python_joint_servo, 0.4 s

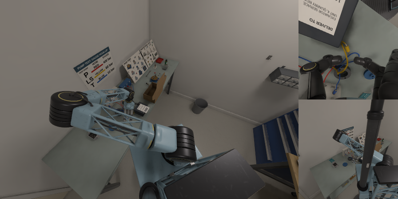R joints -60 69 -56 121 89 56 153, 571 162 76, -3 9 -100, -89 45 7, 30, tips 0 -28 158, 30 124 158, 0 25 160, -30 125 157. Torso joints 693. Base. Camera 9 176 986, 56 -23 -80, -38 -93 0
arm.servo_j([-1.050, 1.197, -0.975, 2.105, 1.550, 0.973, 2.666])
arm.gripper.move(0.030)
arm.move_thumb(0.000, -0.028, 0.158)
arm.move_index(0.030, 0.124, 0.158)
arm.move_middle(0.000, 0.025, 0.160)
arm.move_ring(-0.030, 0.125, 0.157)
torso.move(0.693)
base.move(0.000, 0.000, 0.000)

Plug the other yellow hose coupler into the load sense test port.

arm.servo_j([-1.053, 1.199, -0.964, 2.125, 1.608, 0.948, 2.982])
arm.gripper.move(0.022)
arm.move_thumb(0.000, -0.026, 0.157)
arm.move_index(0.030, 0.123, 0.158)
arm.move_middle(0.000, 0.021, 0.159)
arm.move_ring(-0.030, 0.123, 0.158)
